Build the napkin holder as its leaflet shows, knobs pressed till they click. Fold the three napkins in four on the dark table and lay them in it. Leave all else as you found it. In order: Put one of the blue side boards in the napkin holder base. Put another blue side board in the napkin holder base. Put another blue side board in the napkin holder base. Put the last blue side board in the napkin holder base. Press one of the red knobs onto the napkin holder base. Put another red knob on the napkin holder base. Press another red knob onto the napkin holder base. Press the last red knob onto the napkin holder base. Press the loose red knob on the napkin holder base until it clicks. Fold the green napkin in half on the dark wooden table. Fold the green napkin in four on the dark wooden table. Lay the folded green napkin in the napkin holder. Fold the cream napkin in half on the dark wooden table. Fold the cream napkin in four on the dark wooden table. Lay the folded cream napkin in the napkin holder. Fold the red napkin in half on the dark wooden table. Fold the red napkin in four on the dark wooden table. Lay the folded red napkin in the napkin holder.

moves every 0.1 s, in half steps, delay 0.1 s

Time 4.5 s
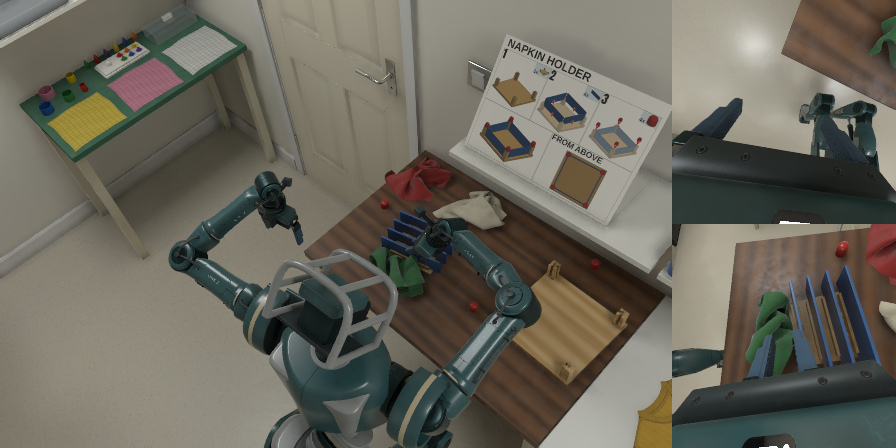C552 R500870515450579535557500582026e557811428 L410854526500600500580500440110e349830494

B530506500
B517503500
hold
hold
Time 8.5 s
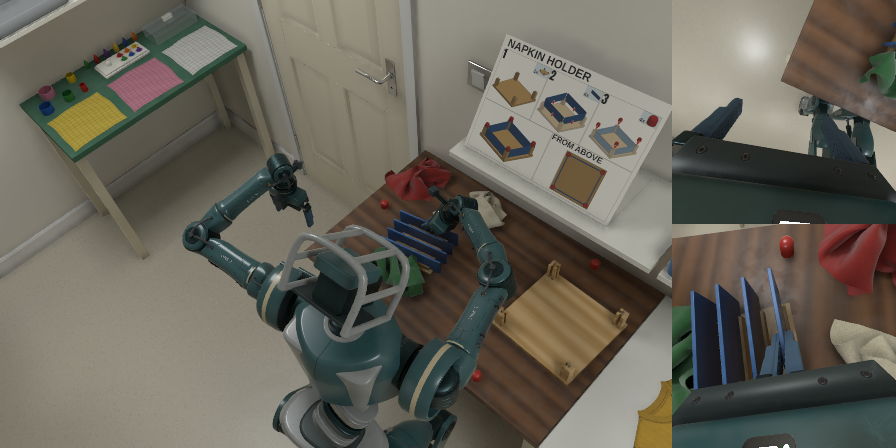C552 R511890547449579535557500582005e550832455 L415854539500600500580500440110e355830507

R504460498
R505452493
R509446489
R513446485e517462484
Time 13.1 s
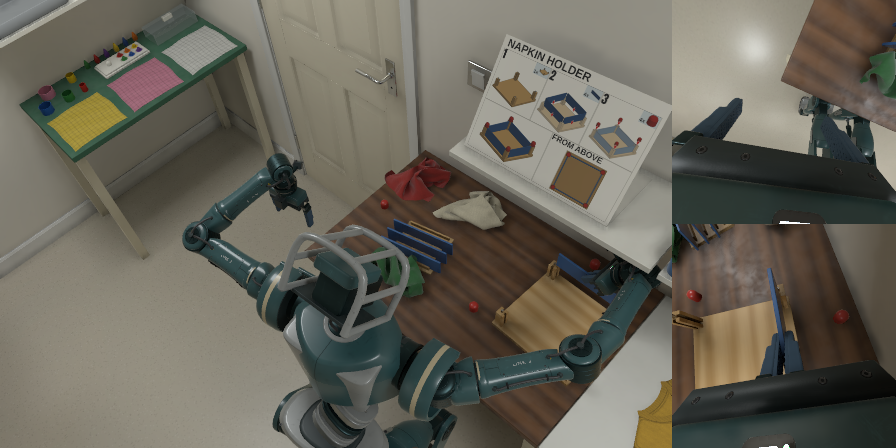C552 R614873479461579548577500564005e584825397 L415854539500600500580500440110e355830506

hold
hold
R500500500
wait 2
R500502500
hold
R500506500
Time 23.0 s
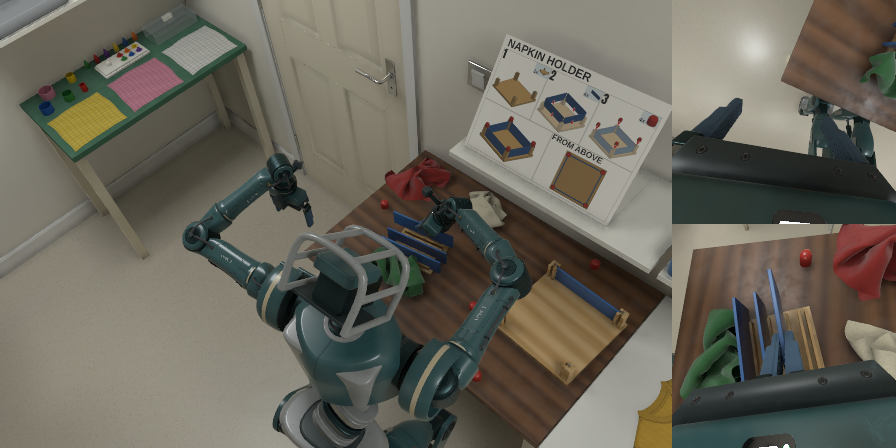C552 R506879539450579535557500582005e557821449 L415854539500600500580500440110e355830506

R533460469500514502500
R550474457500522502500
R563486446500530500500
R568494439498534500500
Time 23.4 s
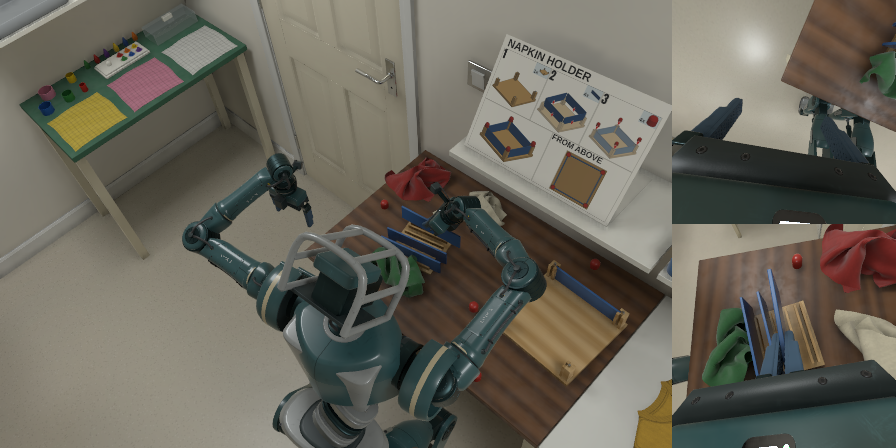C552 R513871532453578541566500575005e563811440 L415854539500600500580500440110e355830506

R572496437498536500500
R576500434500536500500e522446421
R576500434500536500500
R578498434498536500500e513458424
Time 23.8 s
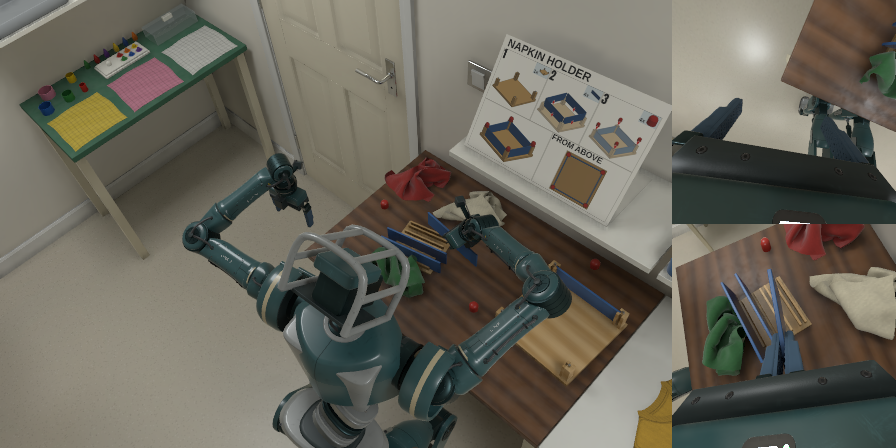C552 R528870519466578552583500556005e571801423 L415854539500600500580500440110e355830506

R578498432498536500500e516476422
R576500432498536500500e520492418
R576500432500538500500e524508413
R578500432500538500500e527524409
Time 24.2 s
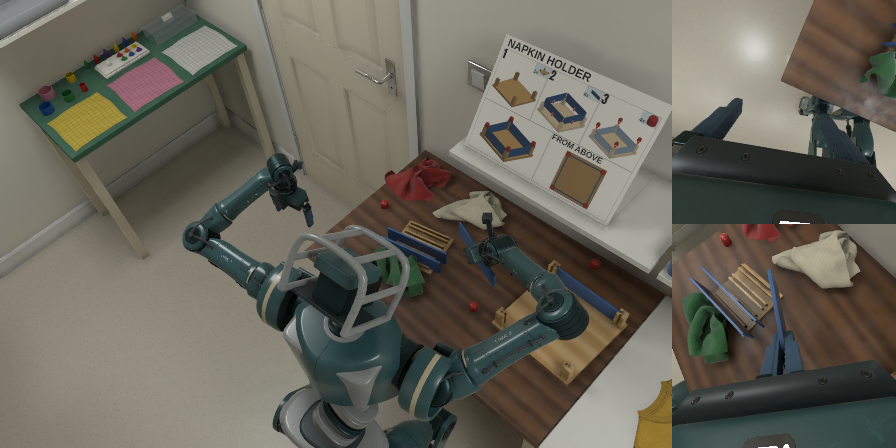C552 R543870506478579558594500534005e574795406 L415854539500600500580500440110e355830507

R578500432498538500500e527540409
R580502432498538500500e525558407
R578502432498538500500e519568408
R579502430498538500500e511572412
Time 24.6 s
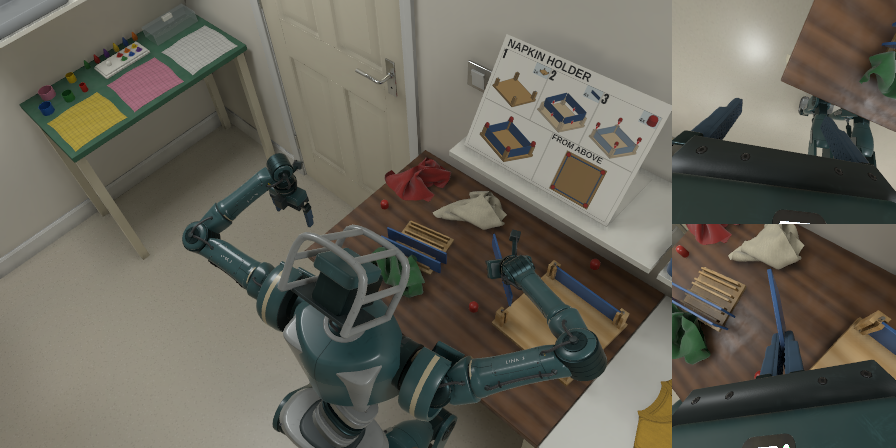C552 R562869490497578562600501504005e580803386 L415854539500600500580500440110e355830506

R577500430500538500500e502572419
R577500430500538500500e494562422
R579500428498538498500
R577500428498538498500
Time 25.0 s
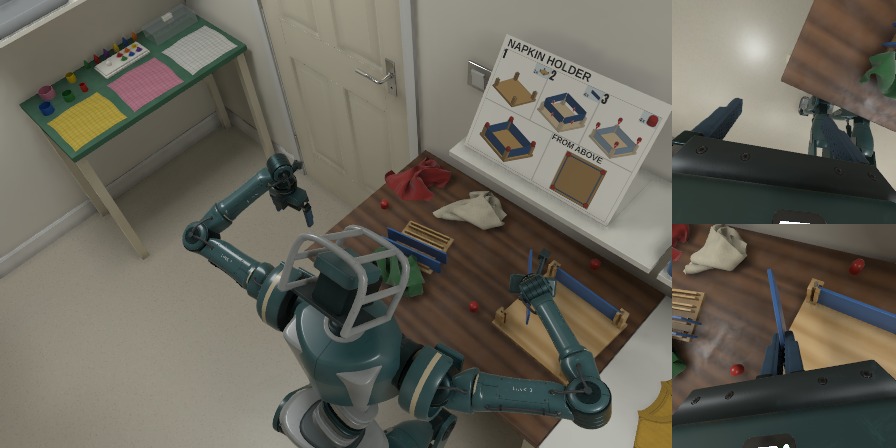C552 R579869475514578560597501475005e580818367 L415854539500600500580500440110e355830507

R577500428500538500500
R575500428500536500500
R577500428498536500500
R575500428498538500500
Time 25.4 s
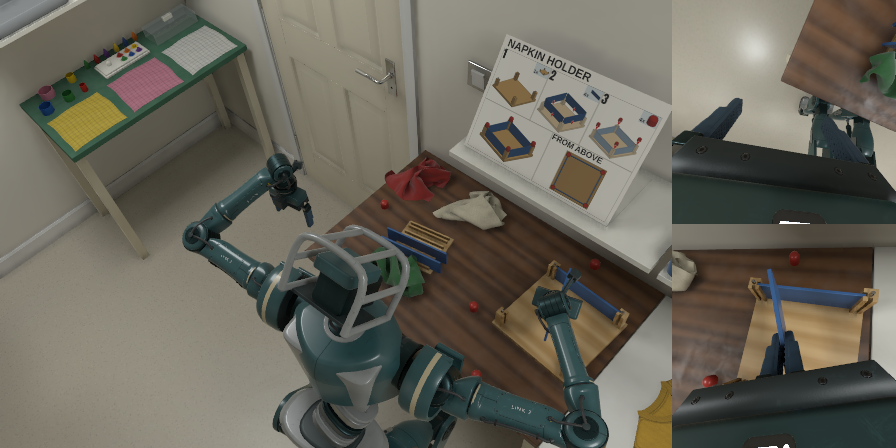C552 R593869461529578555588501453005e576826354 L415854539500600500580500440110e355830506

R573500430498536500500
R562502440500532500500
R551506449500526500500
R535508464500518500500
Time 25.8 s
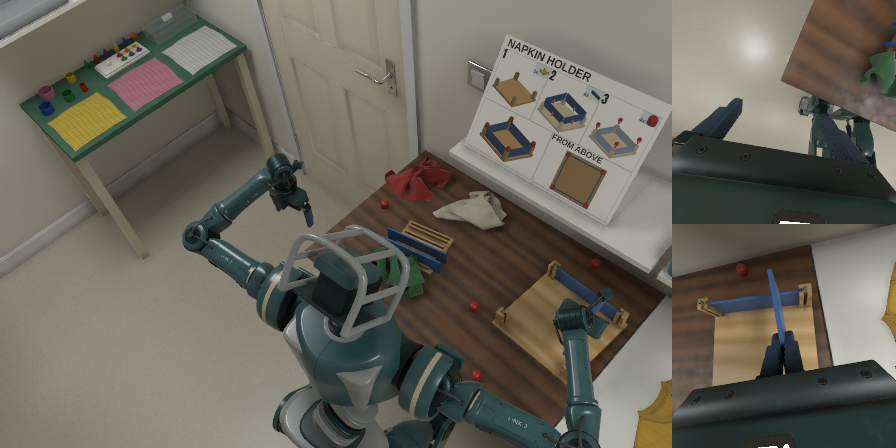C552 R609869446542579545573501431005e572832347 L415854539500600500580500440110e355830506

R520506480498510500500
R509504493
hold
hold
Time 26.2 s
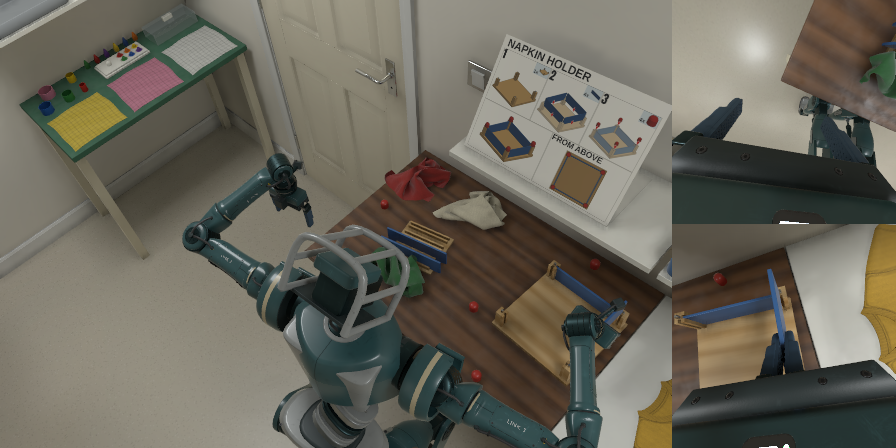C552 R616871440547579539564501423005e571833345 L415854539500600500580500440110e355830506

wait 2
R500500500502500498500
R500502498
R500506496
R500508498502500498500
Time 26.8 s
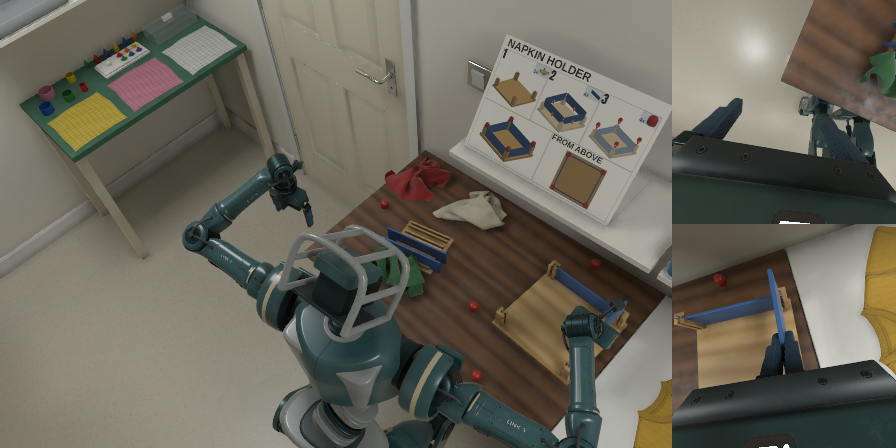C552 R616871440547578540564500423005e571833345 L415854539500600500580500440110e355830506

R500508498
R500508498
R500508500
hold
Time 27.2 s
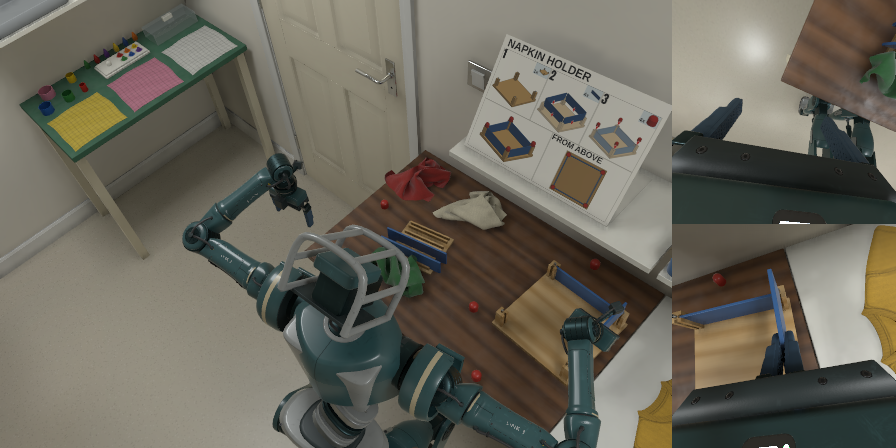C552 R616873439548578541564500423005e570834344 L415854539500600500580500440110e355830506

R500502500
hold
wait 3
R500500498
hold
